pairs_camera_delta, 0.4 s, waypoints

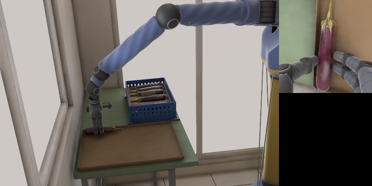R -223 194 1869, 4 83 56, 12 55 -82, 32, tips 0 -28 176, 15 26 178, -15 27 178. Base. Camera 1765, -7 -92 -38

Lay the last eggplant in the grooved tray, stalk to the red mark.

position x=+1 y=-31 z=-14 rotation rx=-0.4 ry=-1.6 rz=-0.5 grip=-15 thumb thumb_x=+0 thumb_y=+7 thumb_z=-2 index index_x=+0 index_y=-5 index_z=-1 middle middle_x=+0 middle_y=-5 middle_z=-1 | base forward=+0 left=+0 turn_left=+0.0
